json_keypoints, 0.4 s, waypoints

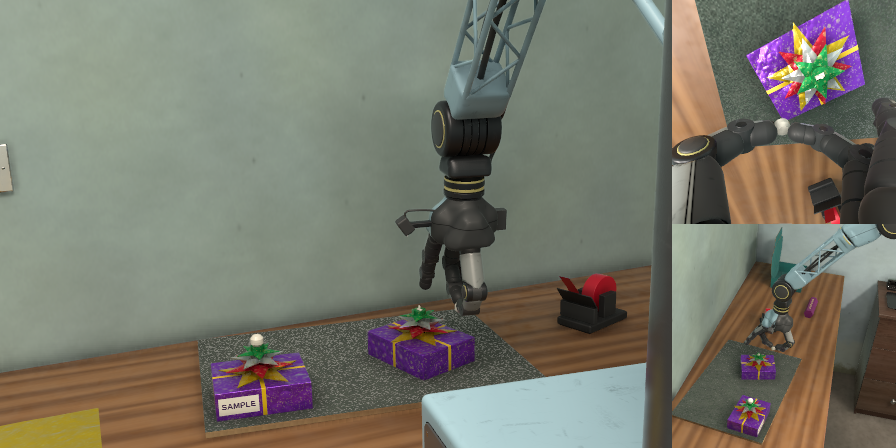R 796 -37 106, 7 0 -100, 99 -9 7, 10, tips 0 -19 158, 30 106 171, 0 14 161, -30 108 170. Camera -253 371 509, 95 -20 -23, -21 -98 -5
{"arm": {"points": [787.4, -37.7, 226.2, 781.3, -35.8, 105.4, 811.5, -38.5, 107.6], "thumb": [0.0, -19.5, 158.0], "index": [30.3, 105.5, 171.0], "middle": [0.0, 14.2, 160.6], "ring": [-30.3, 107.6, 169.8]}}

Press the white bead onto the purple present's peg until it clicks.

{"arm": {"points": [827.6, 13.4, 242.3, 826.9, 15.0, 121.9, 846.7, 13.2, 123.4], "thumb": [0.0, -9.5, 153.0], "index": [30.3, 97.7, 175.0], "middle": [0.0, -0.8, 151.6], "ring": [-30.3, 100.2, 174.0]}}
